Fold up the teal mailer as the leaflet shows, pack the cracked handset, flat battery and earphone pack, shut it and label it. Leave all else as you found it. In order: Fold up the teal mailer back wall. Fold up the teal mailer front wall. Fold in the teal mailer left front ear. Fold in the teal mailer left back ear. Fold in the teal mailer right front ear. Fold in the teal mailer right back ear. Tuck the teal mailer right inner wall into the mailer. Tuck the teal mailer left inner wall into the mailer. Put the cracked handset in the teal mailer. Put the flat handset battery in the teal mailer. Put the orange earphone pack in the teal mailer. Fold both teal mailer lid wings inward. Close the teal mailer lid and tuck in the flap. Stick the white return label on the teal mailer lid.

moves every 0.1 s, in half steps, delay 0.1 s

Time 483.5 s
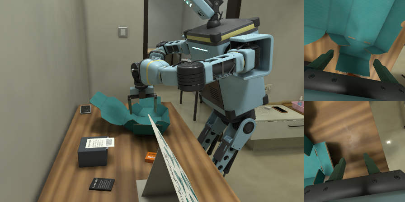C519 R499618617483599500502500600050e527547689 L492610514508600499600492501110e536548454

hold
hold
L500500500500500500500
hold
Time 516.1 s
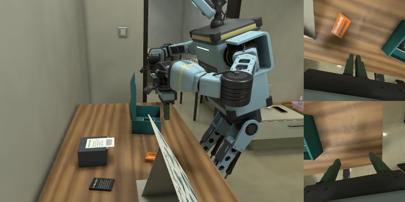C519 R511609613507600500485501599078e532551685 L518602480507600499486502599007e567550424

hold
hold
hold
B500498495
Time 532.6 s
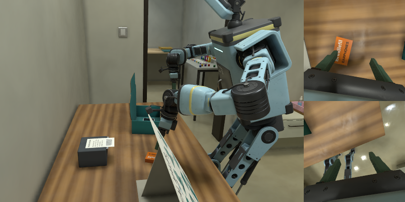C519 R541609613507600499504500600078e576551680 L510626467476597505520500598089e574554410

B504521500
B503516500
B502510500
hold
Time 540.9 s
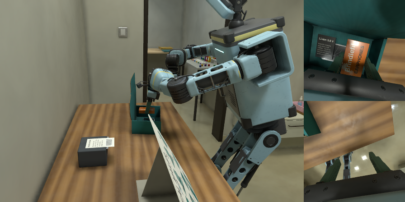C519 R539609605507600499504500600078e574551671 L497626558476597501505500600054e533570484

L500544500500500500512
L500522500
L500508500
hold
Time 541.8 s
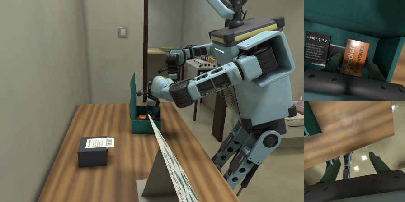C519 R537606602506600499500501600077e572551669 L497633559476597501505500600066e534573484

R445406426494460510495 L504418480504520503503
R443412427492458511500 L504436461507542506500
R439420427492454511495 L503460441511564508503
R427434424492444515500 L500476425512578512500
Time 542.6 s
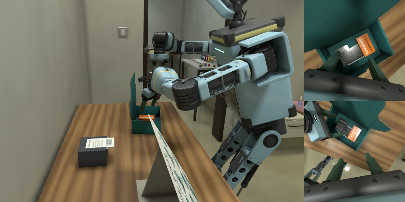C519 R505573569492598483425505566054e542541642 L497611536480591536578493562078e535561440

R418466468489438519495 L500494438511570510500e527474430
R420464476488438517500 L500498440511566510500
R422476479490440516495 L500518445509562509500
R427488481492446515500 L497534453508554507500
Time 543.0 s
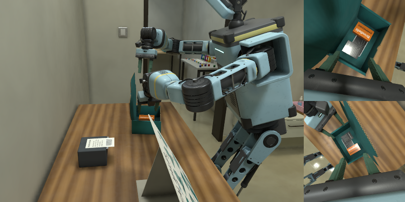C519 R488566562491595471403499525044e537539633 L497611522495586550599497515079e541558428

R455498488494468512496 L501528473506532504500
R485500496498488505500 L500508491
L500498500499502503500
hold
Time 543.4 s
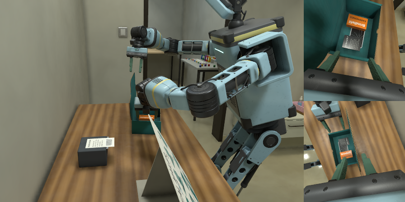C519 R480565560492594466400493504039e536539629 L497615517503584554600500495079e543560427

L500502500
hold
hold
R492514497499500498490 L502514499499498498500
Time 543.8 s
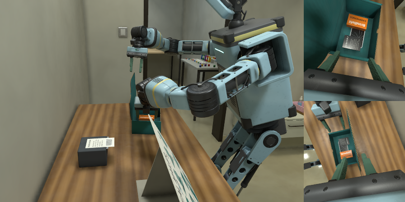C519 R480565560492594466400493504039e536539629 L497615517502585553600500495079e543560427

R484528490498500496482 L502530499
R486538484 L502538499
R493538486500500500478 L500534500
R498524492 L500520500
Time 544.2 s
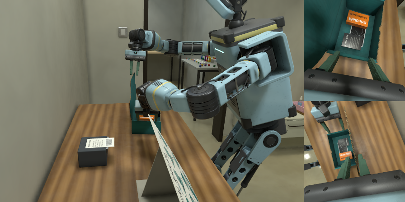C519 R477570558494594466400495504021e535541627 L497620517503585553600499496079e543563428

hold
R497504499
R497504499500500504500
R506506499502500523500e514502535
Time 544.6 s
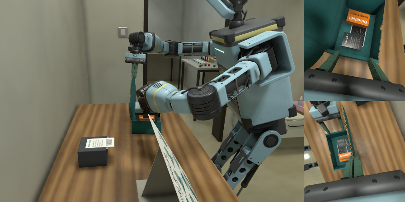C519 R477573557493594466400494504002e535543627 L497621517502584554600500496078e543563428

R515508499502500546500
R522512499503500558500
R522516499504500569500
R515518499503500572500e538526557
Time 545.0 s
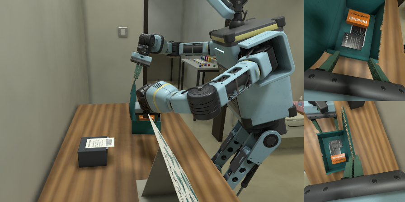C519 R481574557461586468408461504002e542546640 L497621517502584554600500496078e544563428

R508520498502500565500e531530543
R502522499502500561500e528544527
R490524498501500559500e527558516
R478526500502500556500e525564506
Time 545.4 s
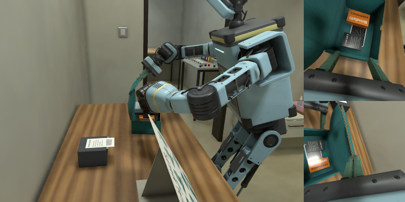C519 R483577557428562469434425503002e547552646 L497621517503584554600500496078e544563428

R471528500501500555500e526568499
R473530499501500553500e528570493
R476530500502500550500
R478530501502502550500
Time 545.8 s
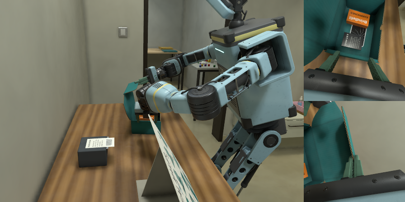C519 R478583557408527470472404501002e553567646 L497621517502584554600500496078e544563428

R478530501502502550500
R480528500502502550500e524558471
R487522500502502537500
R496512500501502515500
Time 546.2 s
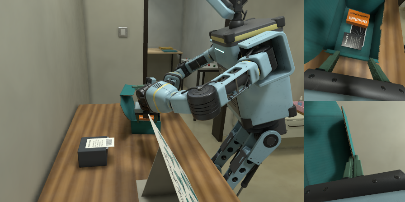C519 R474589557406486469515401500002e560583641 L497621517502584554600500496078e544563428

hold
hold
hold
R501494502498502477510e504500509
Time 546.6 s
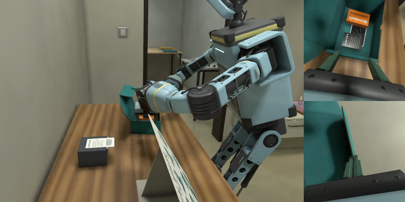C519 R474589557406483469518402499002e560583640 L497621517502584554600500496078e544563428

R504484503497502457507
R509476500497502451518
R513472500498502448500
R517474499497500446530
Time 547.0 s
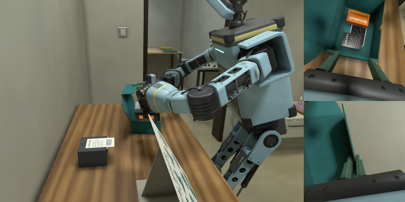C519 R476585557406516471483401501022e557575645 L497621517502584554600500496078e543563428

R522472499497498446500
R531470501497498451500 L503504492
R548462504496496464500 L503480474496500497500
R552456511494494474500 L498452459496500497485
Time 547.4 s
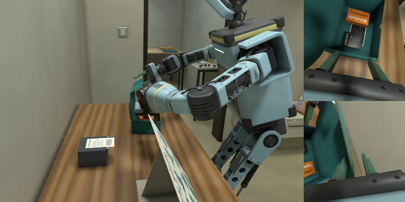C519 R483578558417545468451413503040e552563648 L497620515503585553600499496079e544562426

R530456526489492468500e510440540 L487444453496500497500e504462476
R503462539485488459500 L478456453496500495479
R484468545482488453500e516452534 L471464456495500494500
R475474550483488450500e511484515 L469468462494502492491
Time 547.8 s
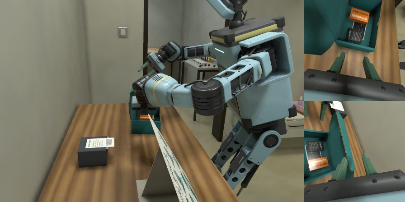C519 R487569564431560459432427506040e554553654 L494610506505586550600497496048e545557422

R469488557486490447500e502494504 L464462466492504493500
R467504566487492444500 L456454472491504491500
R465522572491492443500 L449452480492506488500
R465530572493490443500 L440444491495506489500
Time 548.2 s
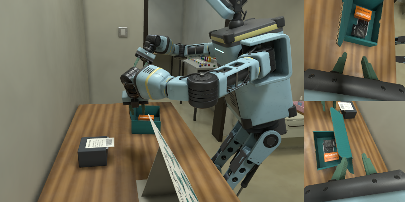C519 R479568579467578447407464506040e553549655 L484600499513588545599489493040e539550428

R472546562497490446500 L448448498500502491500
R477552550499490452500 L459452502506498495500
R484560541501490455500 L466460507512494497500
R489572527502492462500 L475478518513492498500
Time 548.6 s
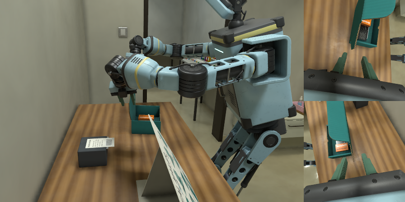C519 R474578591502583444400501498040e545548644 L474589499517586548598484493040e533546437

R493572514502494468500 L484496523513492498500
R496546506503496483500 L492502515
hold
hold
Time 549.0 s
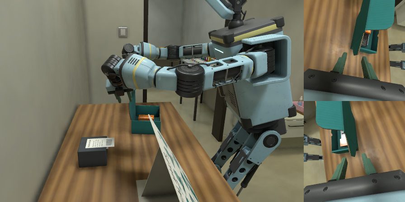C519 R473588592516582445401516495040e540550636 L472589502516583554599483496040e532547438

hold
L500502500
hold
L500502500
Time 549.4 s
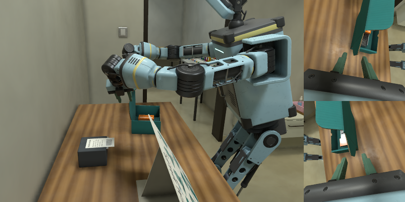C519 R473588593515582445401515495040e540550636 L472589502516583554599484496040e532547438

R500502500
hold
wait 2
R511516486501498511490 L516518515500496513491e517506470
R520534473500496520480 L527536529500494524479e528516451
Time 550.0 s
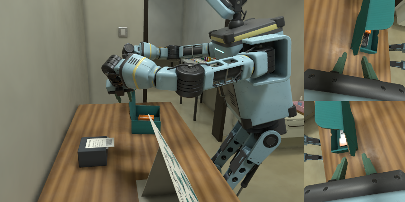C519 R473588592514582445401514495040e541551638 L472589503515583554599485496040e534548436

R522544467499496516500 L525546535501496517500
R511544468498500505477 L512546534501498506477
R501530479 L501532522
hold
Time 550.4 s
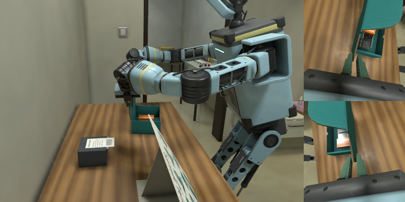C519 R477596586508583445400505493006e545557641 L476597509504584554600495499005e536551433

L500508504
R503508496500504500500 L502508504500498500500
R511508495501526502500e527504538 L512508506499476503500
R522506494504550503500 L521508508499454503500
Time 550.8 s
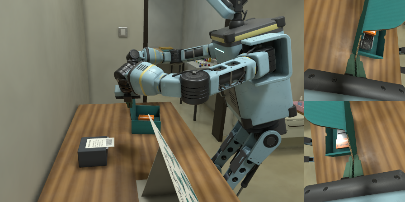C519 R477597586507583445400505495002e545557641 L476598509504584554600496500002e536552433

R531506492502562504500 L529510510498444505500
R532506487502564504500 L530510512500442504500
R528506485502564504500 L527512516500440504500e518514478
R528506480499566503500e533518524 L526512518499440503500e514540496
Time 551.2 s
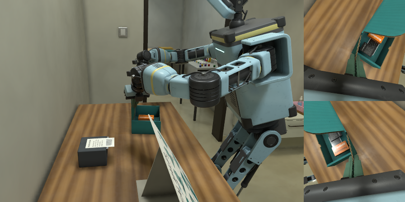C519 R483597585477584450409500542002e559558657 L482598511476584549590501543002e544552422

R526508476499568503500e526544503 L525514521502438504500e510564515
R526506475498568501500e515564480 L523514525502436504500e504578536
R524508471496572502500e505582454 L522514527504432503500e494576554
R520508468495580503500e489580434 L519514531506426504500
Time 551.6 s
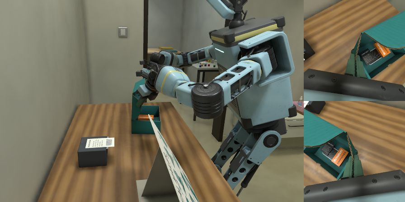C519 R489598580451582469442497582002e563571654 L488598514451581532559504581002e545566428

R516506464493586503500 L516514534507422506500
R512506461491588504500 L513514536509420505500
R517512470492566515500 L515522528510440515500
R524522486496528533500 L524532513505476533500
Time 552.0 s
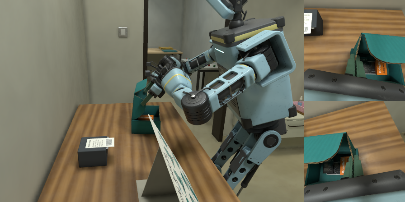C519 R492599573436577502503500600002e558584637 L491599521436576502503500600002e540576447

R531528496500504542500 L532540502503498543500e531534485
R532530498502498546500 L530542499501502544500e533532480
R527534496502498546500 L523544498501502544500e534534488
R525536497503498547500 L522546499499502545500e534538493
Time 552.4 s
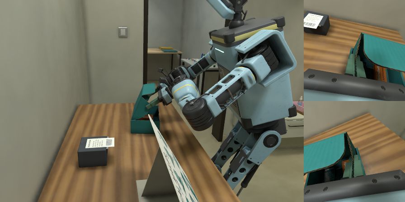C519 R498604573417555506508502600002e567590640 L497605522416554500499498600002e545582444

R520526495503498534500 L517536499499502531500e523528498
R509512496501498515500 L508520498500500513500e511512499
L502510499498500501500
L500506500
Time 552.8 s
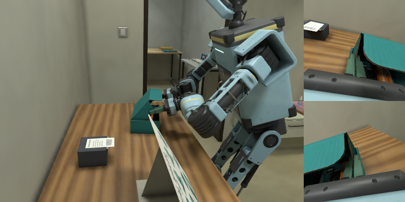C519 R502610572406533507508502600002e576595642 L501610521405531502501497600002e550588443

R501500497500496500520
hold
hold
hold
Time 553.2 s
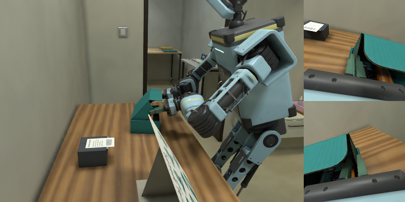C519 R502610572406533505507502600021e576595642 L501610522405531502501498600002e550587443

hold
R518494500
R547482500500500500503e512502507
R557480517e520494524
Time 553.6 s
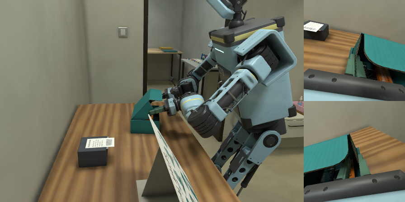C519 R506608572406533505506502600023e577595643 L501611522405531502501498600002e550587443

R543486544500500500513e529480548
R520492566508492494500e531450574
R503496576519476484519e526414596
R489496574530462475500
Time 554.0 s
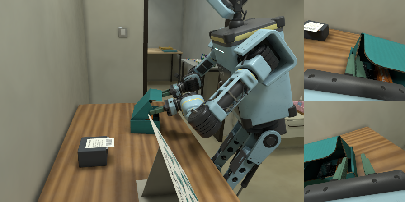C519 R512606582407536502501498600043e582590653 L501611522405531502501498600002e550587443

R485498562539452466500
R485488543536450463507
R488480512525454464500
R489472492517458465500
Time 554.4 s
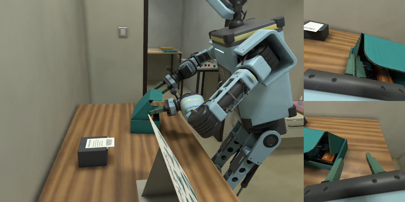C519 R510604594421559484465477591062e585565671 L501611522405531502501498600002e550588443

R489468476511460466500
R489464463505462464500
R491460453503464463500
R491458443507462463500
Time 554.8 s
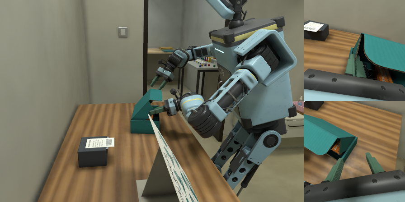C519 R507595587449580467432487573062e574552670 L501611522405531502501498600002e550588443

R490458427515454462500
R491462416523450465500
R492472409533448471500e382462390
R493478406540448477500
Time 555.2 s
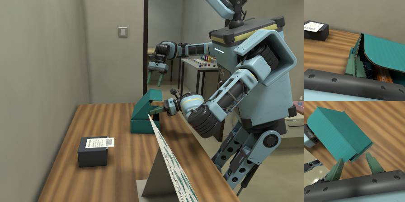C519 R505587569483594470409497542062e550546652 L501611522405531502501498600002e550587443

R491480407542450480500
R493494415539454484500
R495514429532460487500
R497520453520474491500
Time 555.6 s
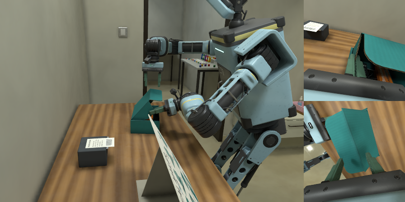C519 R503585551503600496400503509062e534539623 L501611522405531502501498600002e550587443

R499512478509488496500
hold
hold
hold
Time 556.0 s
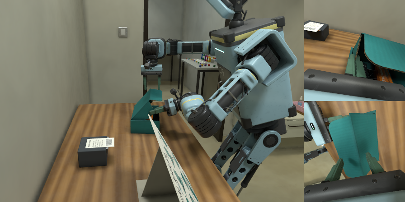C519 R503587549505600500400505503062e532539618 L501611522405531502501498600002e550587443

hold
R501524502
R502546504499500503500
R502554504500500504500
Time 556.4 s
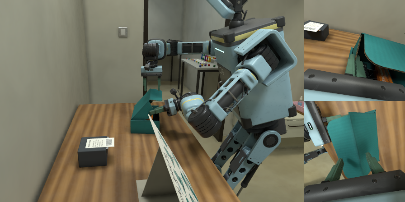C519 R503592549504600500400504503062e533542619 L501611522405531502501498600002e550587443

R501548502498502505500 L499504498500498496520
R503536501500502509500
R504520500501500511500e502500510 L504500498499500498514
R503508501500500509500 L528490498
